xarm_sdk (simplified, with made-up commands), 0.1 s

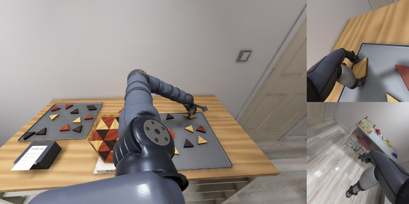R 597 -217 422, 0 0 -100, 100 0 0, 96, tips 15 -12 123, 21 106 124, 4 106 125, -13 107 122, -28 104 102. L 439 630 25, 0 0 -100, -76 -65 0, 47, tips 15 -17 124, 24 -79 125, 7 -79 125, -10 -40 63, -21 -39 56. Base. Head 80 37. Camera 65 85 605, 14 78 -60, 98 -18 0
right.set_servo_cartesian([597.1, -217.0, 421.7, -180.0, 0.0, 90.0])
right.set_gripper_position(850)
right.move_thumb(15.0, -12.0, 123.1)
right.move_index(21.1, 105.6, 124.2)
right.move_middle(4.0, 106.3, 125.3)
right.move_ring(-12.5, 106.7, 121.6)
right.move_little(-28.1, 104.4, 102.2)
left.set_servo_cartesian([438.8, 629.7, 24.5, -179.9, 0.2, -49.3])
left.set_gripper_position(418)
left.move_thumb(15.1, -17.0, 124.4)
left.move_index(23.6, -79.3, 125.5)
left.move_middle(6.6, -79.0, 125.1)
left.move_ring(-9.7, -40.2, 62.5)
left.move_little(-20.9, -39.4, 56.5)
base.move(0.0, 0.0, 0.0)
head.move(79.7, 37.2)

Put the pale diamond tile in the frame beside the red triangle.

right.set_servo_cartesian([597.8, -216.6, 421.5, -180.0, 0.0, 90.0])
left.set_servo_cartesian([438.9, 629.8, 24.3, -180.0, 0.3, -49.3])
left.set_gripper_position(287)
left.move_thumb(16.1, -27.6, 123.2)
left.move_index(23.4, -73.9, 125.1)
left.move_middle(6.5, -72.4, 123.9)
left.move_ring(-9.7, -40.2, 60.1)
left.move_little(-20.5, -40.2, 55.0)
